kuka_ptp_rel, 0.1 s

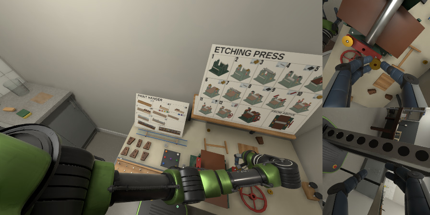R joints 81 -10 74 -1 -99 148, 45 -308 824, -48 82 -31, -41 10 91, 39, tips 0 -29 145, 12 28 146, -12 28 146. L joints -69 45 56 -41 -104 -91, 370 -340 1086, 0 1 -100, 87 49 0, 17, tips 0 17 144, 12 -16 146, -12 -17 146. Torso joints 774. Base. Camera 106 17 1776, 62 17 -77, 26 -97 0

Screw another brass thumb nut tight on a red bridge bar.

R: GRIP(39.6)
L: GRIP(2.0)
